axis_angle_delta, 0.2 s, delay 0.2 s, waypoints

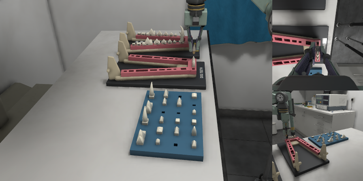R 542 -77 119, 0 0 -100, -100 4 0, 13. Camera 599 960 538, 16 -84 -52, -99 -15 -7

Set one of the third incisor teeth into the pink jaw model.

position: 0.1 0.0 -2.4; rotation: 0.09 0.31 0.95 0.8; gripper: 0.9
